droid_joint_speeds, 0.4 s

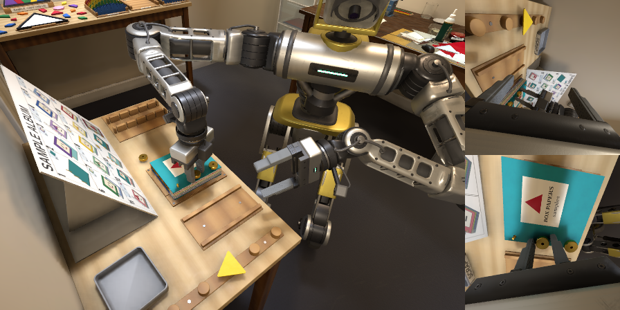R joints 103 67 -105 120 -87 85 -26, 372 -275 53, 0 0 -100, -98 21 0, 31. L joints 63 30 -78 127 17 -48 151, 412 -93 139, 56 -78 -29, 25 -17 95, 110. Torso joints 287. Base. Camera 796 -59 582, -69 -19 -70, -30 95 4

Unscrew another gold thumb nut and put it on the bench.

[0.10, 0.00, -0.07, 0.00, 0.05, 0.00, 2.24, 0.72, 0.04, 0.00, 0.01, 0.01, 0.04, -0.02, 0.00, 0.00, -0.014, 0.000, 0.000, 0.000]
